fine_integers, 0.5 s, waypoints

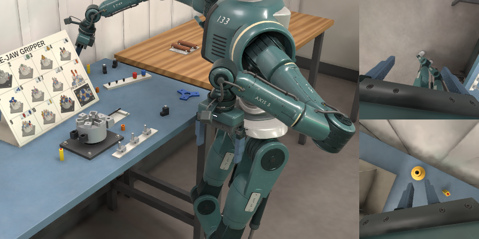R 543 -582 102, 40 -6 -91, -15 -99 0, 27. L 232 420 238, -1 -1 -100, 58 -82 0, 110. Base. Camera 603 1492 945, -21 -85 -48, -97 23 3
54301,-58205,10241,30346,-2339,6442,2677,23195,41965,23800,29927,9498,-188,11000,0,0,0

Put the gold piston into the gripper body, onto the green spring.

54276,-58090,9034,30334,-2272,6465,2677,23165,41976,23800,29927,9498,-187,11000,1,5,1
